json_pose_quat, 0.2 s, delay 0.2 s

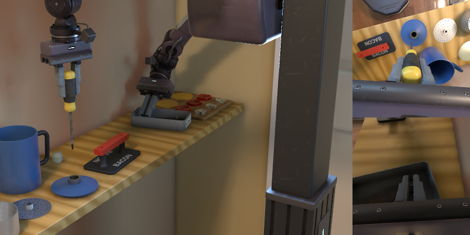R 513 -297 888, -9 73 -68, 99 11 -1, 8. L 418 168 1098, 0 0 -100, 31 95 0, 28. Base. Camera -477 1169 1500, 48 -81 -33, -86 -52 1
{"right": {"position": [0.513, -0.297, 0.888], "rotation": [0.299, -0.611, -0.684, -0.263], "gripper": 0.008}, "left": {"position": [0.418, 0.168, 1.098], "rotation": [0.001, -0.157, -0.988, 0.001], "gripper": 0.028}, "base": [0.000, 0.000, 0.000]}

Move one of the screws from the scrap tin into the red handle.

{"right": {"position": [0.508, -0.280, 0.921], "gripper": 0.000}, "left": {"rotation": [0.001, -0.157, -0.988, 0.002], "gripper": 0.000}}
